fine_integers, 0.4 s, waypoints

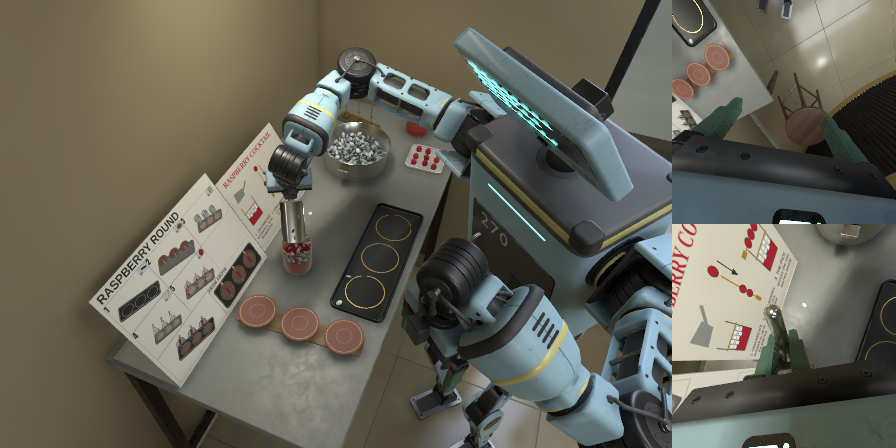R 427 -455 1046, -16 -46 -88, -95 32 1, 15. L 440 180 1248, 0 0 -100, 1 100 0, 110. Base. Camera 748 464 1970, -30 -61 -74, -90 44 1
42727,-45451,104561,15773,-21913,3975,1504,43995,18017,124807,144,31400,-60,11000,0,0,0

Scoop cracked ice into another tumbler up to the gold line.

42135,-47053,104528,16838,-23393,2535,0,43991,18029,124810,144,31399,-62,11000,-1,1,-1
